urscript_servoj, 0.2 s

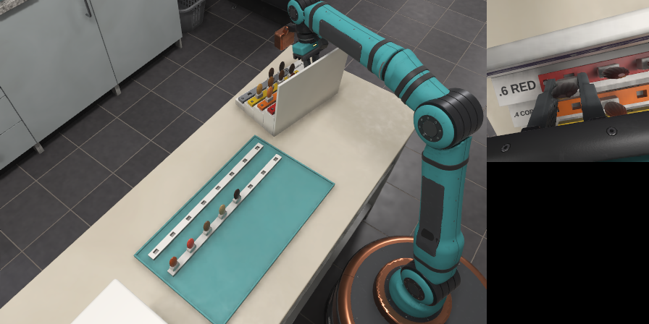R joints 12 17 79 -3 103 -8, 740 -151 146, -34 2 -94, 6 100 0, 25. Base. Camera 150 753 1096, 42 -41 -81, -70 -72 0
servoj([0.2030, 0.2942, 1.3867, -0.0510, 1.7971, -0.1459])
rq_move(197)
set_base([0.000, 0.000, 0.0000])

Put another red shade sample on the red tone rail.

servoj([0.2040, 0.2894, 1.3999, -0.0513, 1.7888, -0.1464])
rq_move(215)
set_base([0.000, 0.000, -0.0001])
